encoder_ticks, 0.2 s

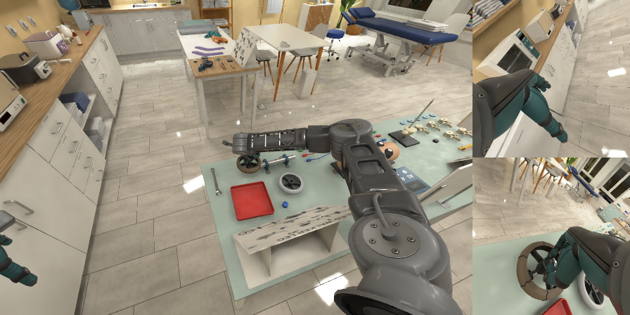R joints 54 78 -77 89 47 -81 116, 453 -629 93, 1 0 -100, -7 -100 0, 8, tips 17 30 106, 18 64 108, 6 43 74, -10 40 66. L joints 81 25 -62 96 49 -97 58, 600 60 390, 0 0 -100, -100 0 0, 96, tips 15 12 123, 21 -106 124, 4 -106 125, -13 -107 122. Torso joints 522. Head -60 47. Camera 200 -69 767, 35 -59 -73, -86 -51 0
2663,2939,1171,3065,2582,1128,3367,8,17,30,106,18,64,108,6,43,74,-10,40,66,2968,2329,1344,3137,2610,941,2705,96,15,12,123,21,-106,124,4,-106,125,-13,-107,122,522,1370,2582

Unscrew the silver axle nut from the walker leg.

2714,2837,1166,2916,2684,954,3561,8,17,31,106,18,63,108,6,43,74,-10,40,66,2968,2329,1345,3137,2611,940,2705,96,15,12,123,21,-106,124,4,-106,125,-13,-107,122,521,1372,2582
